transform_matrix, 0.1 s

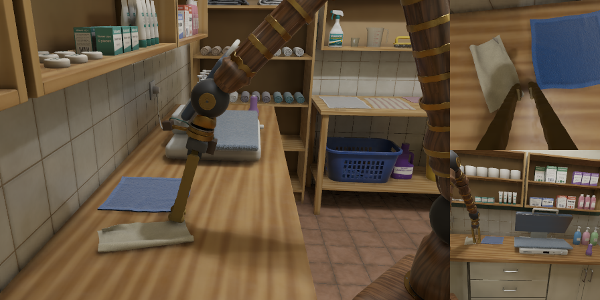R 540 519 927, 18 21 -96, 75 -66 0, 21. Camera -241 1030 1415, 72 -62 -32, -65 -76 0
matrix: 0.638 0.748 0.182 0.540 0.719 -0.663 0.209 0.519 0.277 -0.002 -0.961 0.927; gripper: 0.021

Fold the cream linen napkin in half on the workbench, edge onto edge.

matrix: 0.637 0.748 0.185 0.545 0.719 -0.664 0.207 0.514 0.278 0.001 -0.961 0.925
